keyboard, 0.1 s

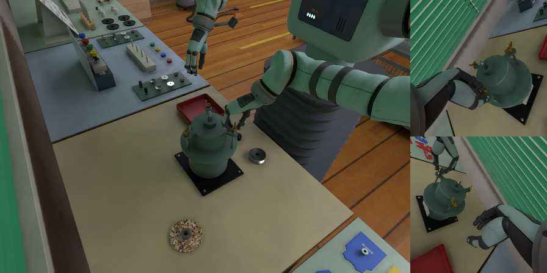R -19 420 688, 0 100 0, -53 0 -85, 24, tips 13 21 104, 20 58 106, 5 58 105. L 87 470 482, 0 100 0, 98 0 18, 6, tips 13 -29 104, 20 -47 105, 6 -48 105. Base. Camera 686, 1 73 69, 100 -2 0

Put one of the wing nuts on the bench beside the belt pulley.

L> r2 x6
